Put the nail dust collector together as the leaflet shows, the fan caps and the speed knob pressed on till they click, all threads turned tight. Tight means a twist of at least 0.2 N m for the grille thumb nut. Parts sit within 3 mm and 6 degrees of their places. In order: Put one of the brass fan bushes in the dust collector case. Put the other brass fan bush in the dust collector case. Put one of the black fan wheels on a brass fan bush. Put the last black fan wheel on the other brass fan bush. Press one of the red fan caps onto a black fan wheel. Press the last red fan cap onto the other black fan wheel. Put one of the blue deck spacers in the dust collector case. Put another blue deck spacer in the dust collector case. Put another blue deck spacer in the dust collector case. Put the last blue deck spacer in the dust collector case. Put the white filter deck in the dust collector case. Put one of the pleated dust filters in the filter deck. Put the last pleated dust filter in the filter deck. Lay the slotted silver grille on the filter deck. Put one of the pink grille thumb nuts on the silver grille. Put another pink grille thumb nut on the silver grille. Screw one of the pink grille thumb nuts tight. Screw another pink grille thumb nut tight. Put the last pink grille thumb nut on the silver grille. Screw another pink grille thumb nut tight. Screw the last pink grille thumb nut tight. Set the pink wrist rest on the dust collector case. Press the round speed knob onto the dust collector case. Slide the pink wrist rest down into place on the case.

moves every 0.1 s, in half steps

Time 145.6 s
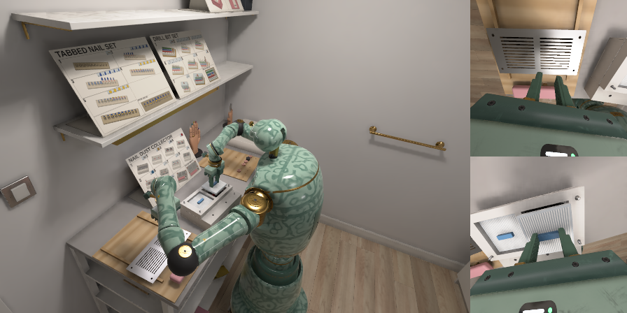C533 R485715509500600500554500584039e514662576 L444710430500600499557500582025e473667366

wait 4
R501500502
hold
hold
hold
R502502499
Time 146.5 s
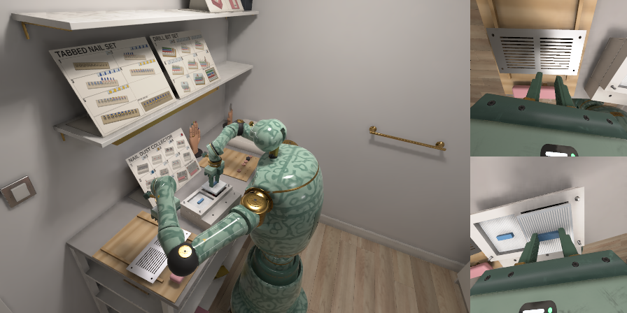C533 R485715510500600500554500584039e514662576 L444710430500600499557500582025e473667366

R503506501
R503508501500502500500
R503510501
R502512499
R502512499
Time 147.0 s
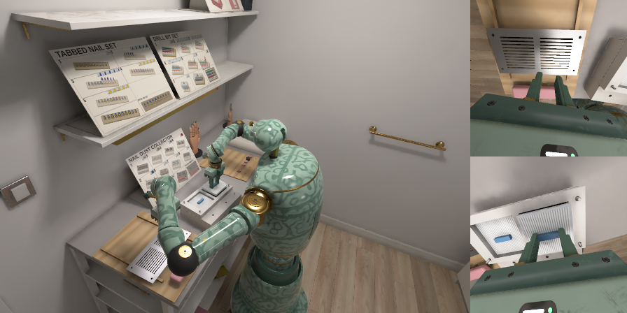C533 R485717510500600500555500584039e514664576 L444710430500600499557500582025e473667366

R500510500
R500510500
R502510499
R502510499
R502510499
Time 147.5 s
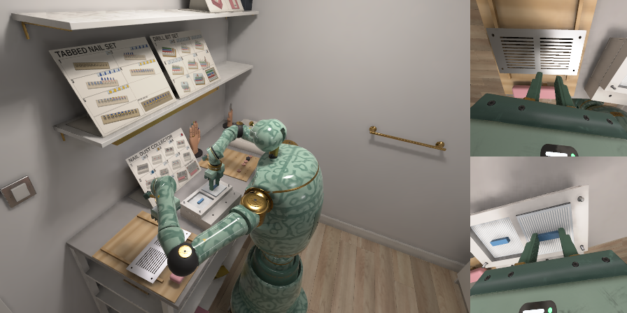C533 R485720510500600500555500584039e514666576 L444710430500600499557500582025e473667366

R500510500
R501510502
R501510502
R502510499
R502510499
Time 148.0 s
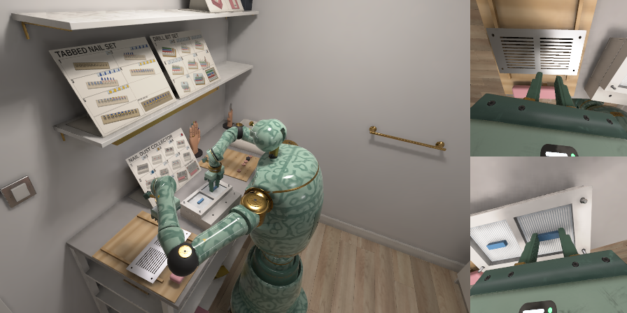C533 R485723510500600500555500584039e514668577 L444710430500600499557500582025e473667366

R502508499
hold
hold
R500500500
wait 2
R502500499500500500511
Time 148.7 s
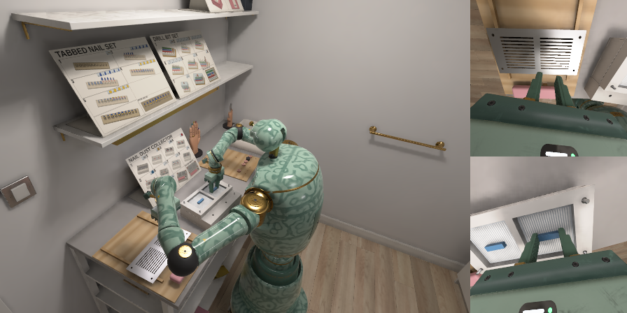C533 R485725510500600500555500584039e514669577 L444710430500600499557500582025e473667366

hold
hold
hold
R500496500
R500488500
R500474500e500488500
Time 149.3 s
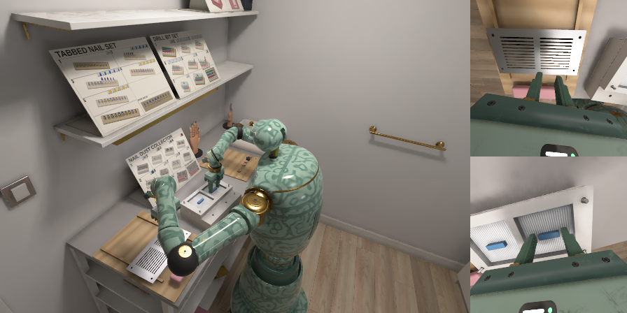C533 R485723510500600500555500584050e514668577 L444710430500600499557500582025e473667366

R502456499e502474499
R501444502e504456499
R502448499e504458500
R502464499e501476497
R500482500
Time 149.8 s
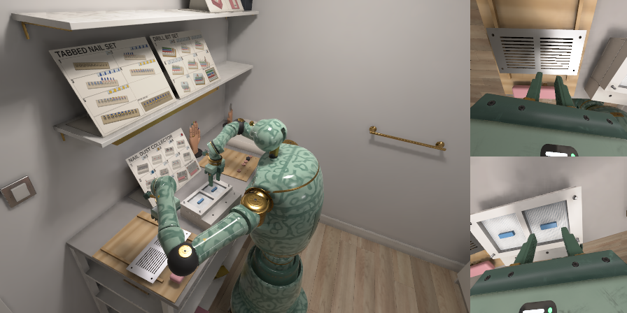C533 R485712510500600500555500584050e515660576 L444710430500600499557500582025e473667366

hold
hold
hold
B497504500
B492511500
B487519500
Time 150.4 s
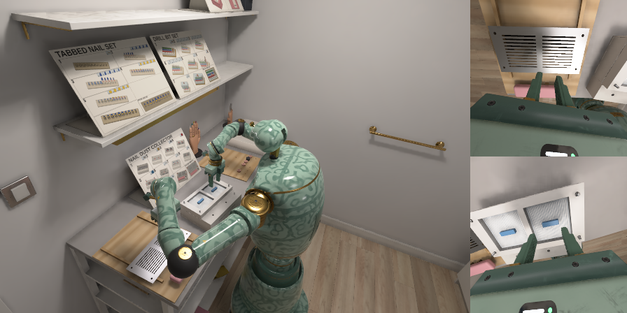C533 R486712508500600499555500584050e515660574 L444710428500600499557501582025e474667363

B482526500
L501500497 B479532499
B476536499
B474538500
B474537500
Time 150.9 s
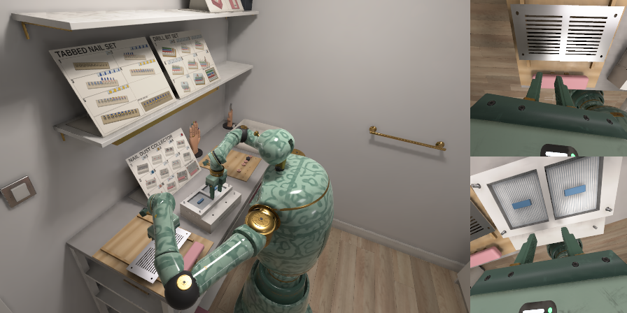C533 R489712487500600500555500584050e519660554 L447710407500600499557500582025e477667343

B476536500
B479532500
B483526500
B487519500
B492511500
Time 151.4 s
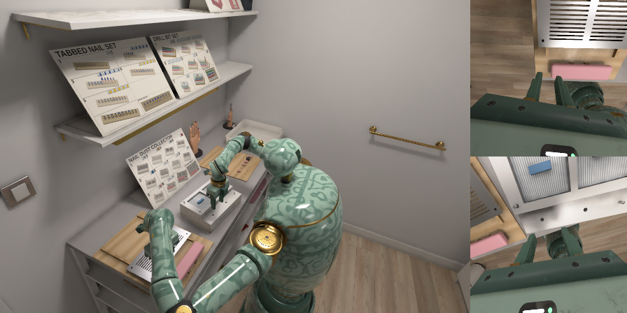C533 R492712469500600500555500584050e521660536 L450710389500600500557500582025e479667325

hold
hold
hold
hold
hold
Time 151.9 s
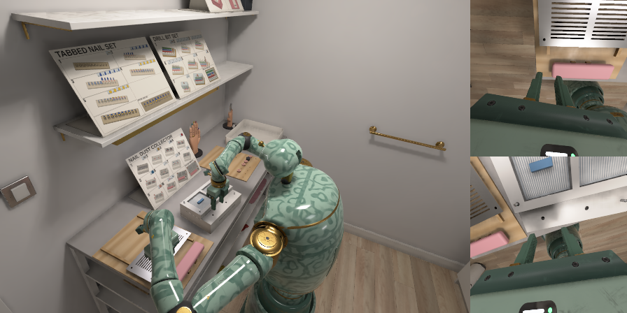C533 R492712468500600500555500584050e522660534 L451710388500600499557500582025e480667324

R493492499500490500500 L494494500500510500500
R481488497500478500540 L483490500500520500540
R467492492501460502540 L472500500500536500540
R454500488501444502540 L462512502503552501540
R447506487501434502540e477546468 L458522502503562501539
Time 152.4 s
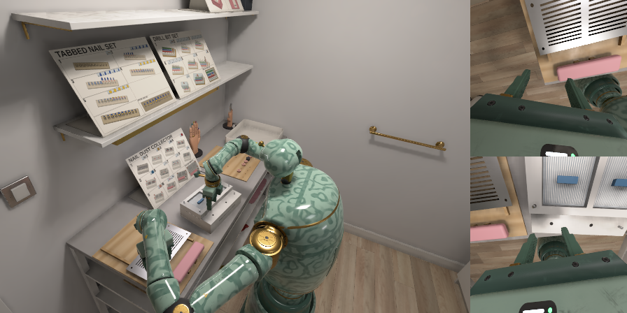C533 R485710466500600500530500595050e519663531 L445710388500600500576500565070e478668325

R445512487499426503540 L453526502503568501500
R441516487499422503523 L449532501502570499500
R434518486500422504500 L446538500501572502500
R433522484500422504500e480558445 L449540501501570502500
R435524483500422504500e482560440 L451538502503570501500
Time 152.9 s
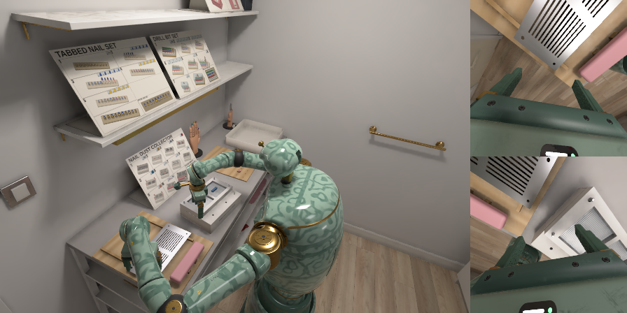C533 R467715462499600498455502589100e513677519 L430720388501600502600499500100e474673330

R440526485500424504500e484552438 L456536503503566501500
R444526488501424504500e489546440 L461536500503560501500
R445530487501430504500 L467540498501544502500
R450536488500442504500 L474540500501524502500
R460544490500458504500e498520458 L486532502501510502500
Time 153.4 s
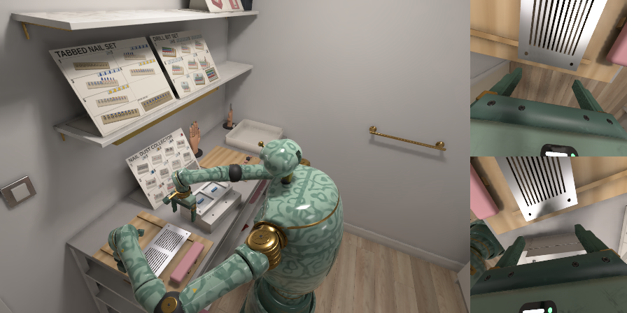C533 R454723459500600497413501550100e510688502 L421730388502600503592499462100e470679336

R472546494500476504500 L496518501501504502500
R486532497501490504500
R496518500
L500498500
R500502500
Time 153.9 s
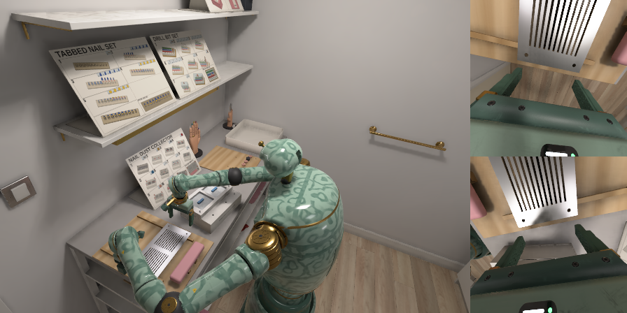C533 R450731458499600497408500540100e511691498 L420732388501600503592500460100e470680336

hold
hold
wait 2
R502512499 L501510502500498500500
R501526497 L501520502
R500534496 L501526502
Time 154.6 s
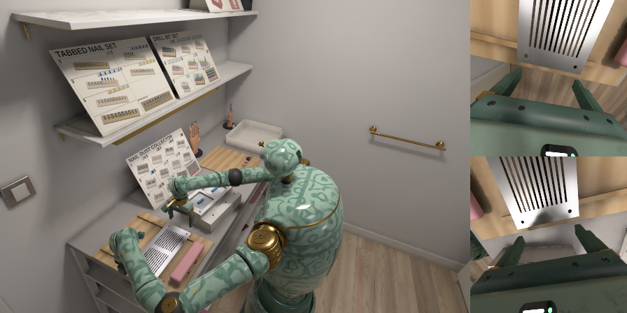C533 R450733458499600497408500540100e511692498 L420734389501600503592500461100e470681336

R501534497 L501526502
R500528500 L503520501
R500520500 L503516501
R501510497
hold
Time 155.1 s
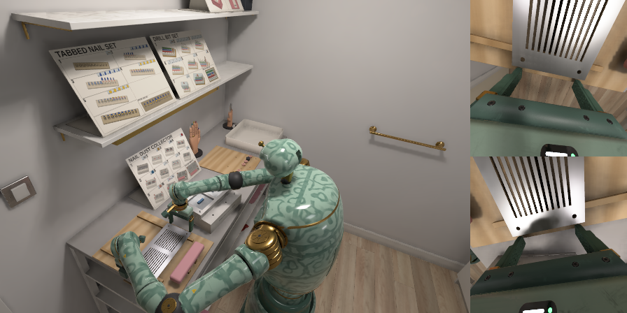C533 R450740458499600497408500540100e512696497 L420740389502600503592500461100e470683337

R499498496 L504498505
R497498493 L506498510
R496498489 L505500513
R497498486498500501500 L504500511
L505500513502500499500
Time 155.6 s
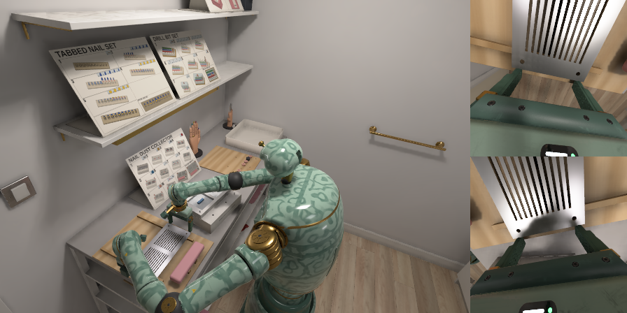C533 R449740457499600498408500540100e512695495 L421739390501600502592500461100e470683337

hold
hold
R498484486 L507484512
R499468487 L508470514
R503454490 L509456518
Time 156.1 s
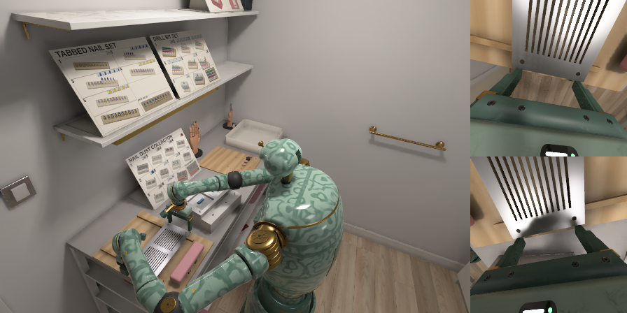C533 R449739457499600499408500540100e511693495 L421738390501600501592500461100e470682337

R506446493 L511450522
R511440500496502501500 L514442529
R516440507 L517440536506502498500
R522438517 L522438545
R526440522494502500500 L527442552504502499500
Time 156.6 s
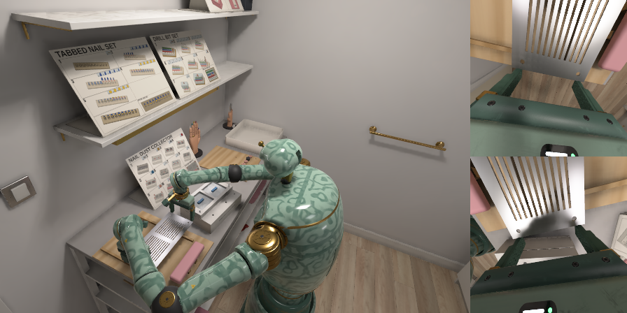C533 R452723462499600499409499541100e510687503 L423723395500600502592500460100e468677339

R529446529494504500500 L530446559504502499500
R533452534 L531454565505504496500
R535464540496504500500 L535466570
R539476543496504500500 L538476573506504498500
R542486546496504500500 L539486577506504498500
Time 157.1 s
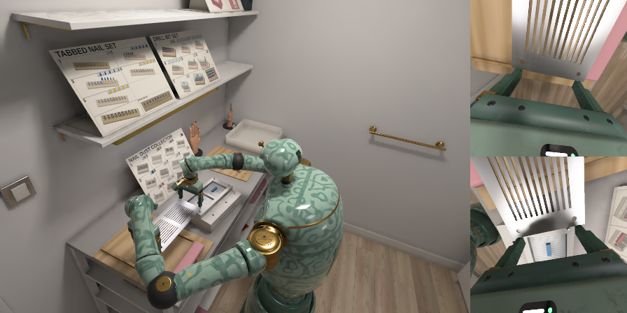C533 R461714474498600499410499544100e514681520 L429713408500600501590500457101e463672346

R544492549496504500500e532506563 L543492580
R544496551496504500500e535510561 L544496584506504498500
R545496553496504500500e540508562 L545498585506504498500
R546496555496504500500e544506560 L545496585507504495500
R546496555494504500500e547504559 L545496585507504495500
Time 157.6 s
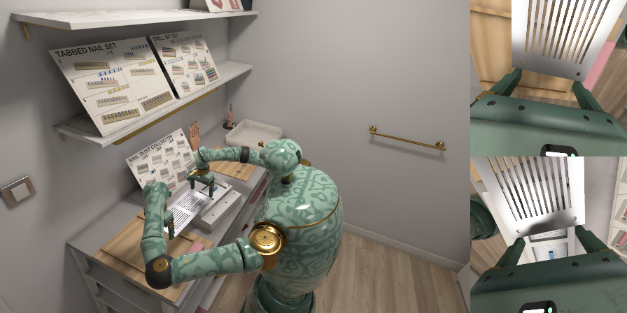C533 R472713491498600499412499548100e524682537 L438712427500600501589500454101e459671359

R546498555494504500500e552492559 L545496585506504498500
R545498553496504500500 L547496585506504498500
R544496551496504500500 L546496583506504498500
R544496549496504500500 L545498579506504498500
R540496546496504500500 L544498577
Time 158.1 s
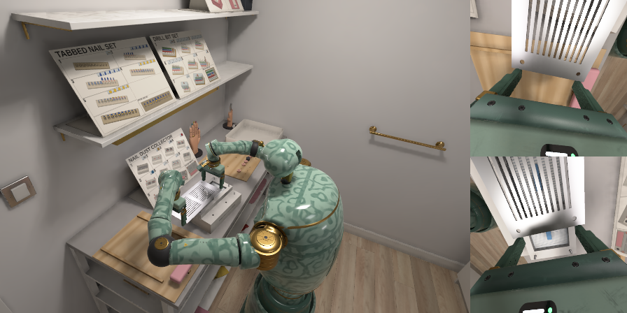C533 R484713509498600499414499551100e539680552 L447712445501600500587500450101e456669375

R538496545 L541496576507504497500
R535496540494504500500 L539496571
R533498534 L539496564506502498500
R529498529496502500500e537510517 L536496559506502498500
R525498524496502500500 L532496554
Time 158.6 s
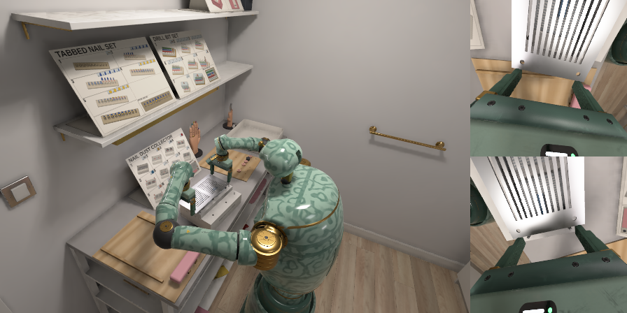C533 R492713521498600499416499554100e552680560 L454712459501600500585499447101e456668389

R518498519 L528498547506502498500
R516498513 L525498540
R510500504494500500500 L521500530
R506502498 L518500523
L513500516
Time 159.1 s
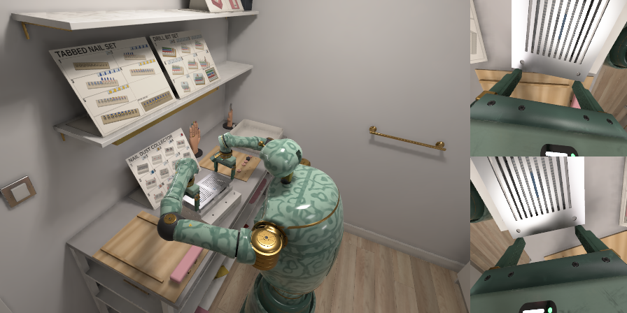C533 R497714529498600499416499555100e558681562 L457713467501600500584499446101e458668396

R499500487 L512500513
hold
hold
hold
R498506484 L512504508
R497514482 L513512506
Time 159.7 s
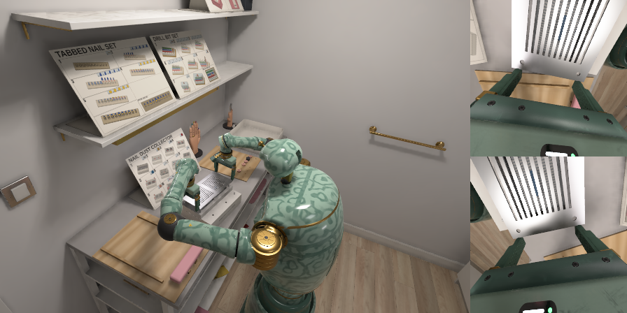C533 R497714529498600499417499555100e559682562 L458714468501600500584499446101e458669396

R497518482 L513518506
R497516482 L513518506
R498514484 L514514507
R498512484 L513510510
R498512486 L513510510
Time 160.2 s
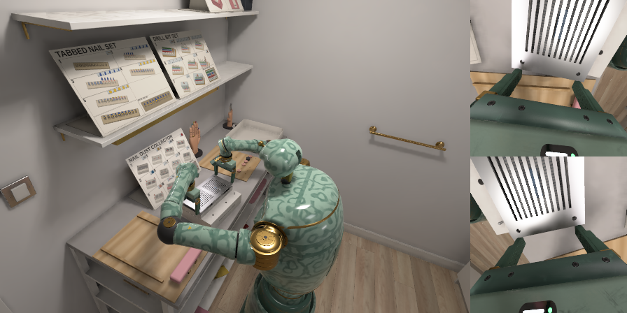C533 R497719528499600500416499555100e559685562 L458719467501600500584499446101e457672395

R497510486 L513510510
R497508486 L513510510
R496508484 L511508511
hold
hold
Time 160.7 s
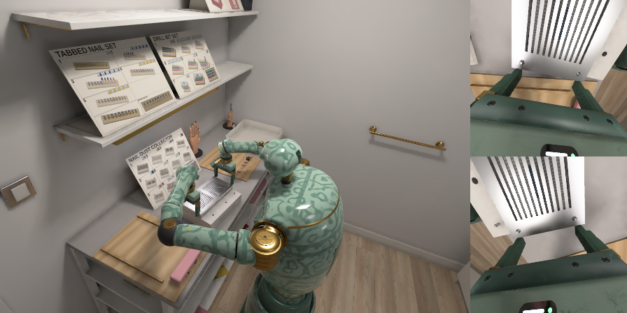C533 R497722528499600500416499555100e560687561 L458722467501600500584499447101e457674395

hold
R503500492 L507498501
R508500499 L502500495
R509502507496500501500 L496500491
R509500512 L493498488
